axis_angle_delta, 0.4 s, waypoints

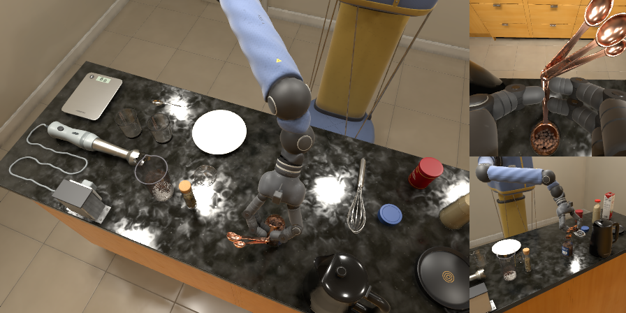R 1151 -104 202, 67 0 -74, -4 -100 -3, 4, tips 0 -16 160, 15 10 160, -15 10 161. Camera 1410 -53 1032, -46 -22 -86, -37 93 -4

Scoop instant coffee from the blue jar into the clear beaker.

position: 1.4 -0.1 -1.0; rotation: -0.01 1.00 -0.02 15.0; gripper: 0.0; thumb: 0.0 0.3 -0.2; index: 0.0 -0.3 -0.1; middle: 0.0 -0.2 -0.2
